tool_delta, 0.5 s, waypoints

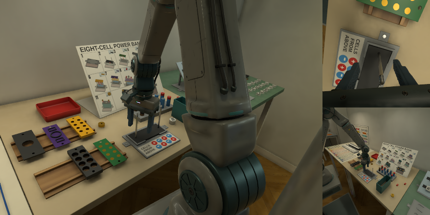R -27 418 611, 0 100 1, -91 0 41, 66. Camera 1282, 6 48 88, 99 -12 0

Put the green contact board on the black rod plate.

R559520503500501434500
